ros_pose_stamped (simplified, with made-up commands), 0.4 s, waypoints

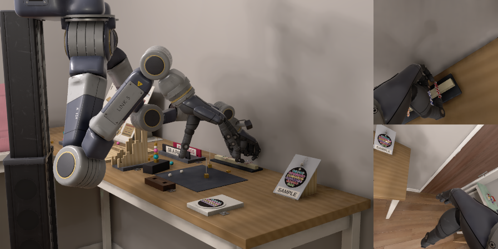R 348 -349 252, 0 0 -100, 100 0 0, 96, tips 15 -12 123, 21 106 124, 4 106 125, -13 107 122, -28 104 102. L 609 401 26, 0 0 -100, -83 -55 0, 27, tips 16 -18 108, 16 -76 108, 6 -44 73, -10 -40 65, -21 -39 58. Base. Camera 182 -1493 528, 10 98 -18, 99 -11 -2
right_pose: {position: {x: 0.3480, y: -0.3493, z: 0.2524}, orientation: {x: -0.707, y: -0.707, z: 0.000, w: 0.001}}
right_gripper: {position: 0.0960}
right_thumb: {thumb_x: 0.0149, thumb_y: -0.0120, thumb_z: 0.1231}
right_index: {index_x: 0.0211, index_y: 0.1056, index_z: 0.1242}
right_middle: {middle_x: 0.0039, middle_y: 0.1063, middle_z: 0.1253}
right_ring: {ring_x: -0.0126, ring_y: 0.1067, ring_z: 0.1216}
right_little: {little_x: -0.0282, little_y: 0.1043, little_z: 0.1022}
left_pose: {position: {x: 0.6090, y: 0.4011, z: 0.0261}, orientation: {x: -0.881, y: 0.473, z: 0.000, w: 0.000}}
left_gripper: {position: 0.0274}
left_thumb: {thumb_x: 0.0159, thumb_y: -0.0175, thumb_z: 0.1077}
left_index: {index_x: 0.0161, index_y: -0.0763, index_z: 0.1079}
left_middle: {middle_x: 0.0062, middle_y: -0.0436, middle_z: 0.0730}
left_ring: {ring_x: -0.0098, ring_y: -0.0402, ring_z: 0.0648}
left_little: {little_x: -0.0211, little_y: -0.0395, little_z: 0.0584}
base: {forward: 0.0000, left: 0.0000, turn_left: 0.000}

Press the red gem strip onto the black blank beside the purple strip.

right_pose: {position: {x: 0.3479, y: -0.3495, z: 0.2523}, orientation: {x: -0.707, y: -0.707, z: 0.000, w: 0.001}}
left_pose: {position: {x: 0.6100, y: 0.4016, z: 0.0190}, orientation: {x: -0.878, y: 0.479, z: 0.000, w: -0.002}}
left_gripper: {position: 0.0300}
left_thumb: {thumb_x: 0.0154, thumb_y: -0.0152, thumb_z: 0.1068}
left_index: {index_x: 0.0157, index_y: -0.0786, index_z: 0.1074}
left_middle: {middle_x: 0.0062, middle_y: -0.0436, middle_z: 0.0749}
left_ring: {ring_x: -0.0099, ring_y: -0.0402, ring_z: 0.0667}
left_little: {little_x: -0.0214, little_y: -0.0393, little_z: 0.0589}
base: {forward: 0.0003, left: -0.0001, turn_left: 0.000}
